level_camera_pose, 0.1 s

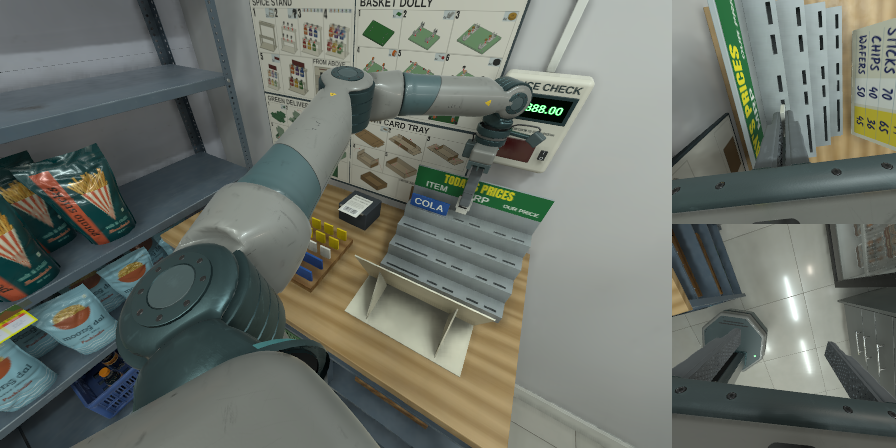R 550 289 -197, 0 100 0, 54 0 -84, 128. L 350 415 579, -1 100 -1, -54 -1 -84, 5. Base. Head 57 41. Camera 639, 0 65 76, 100 0 0
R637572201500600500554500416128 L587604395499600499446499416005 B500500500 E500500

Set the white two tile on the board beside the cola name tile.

L588608395500600500446500416000
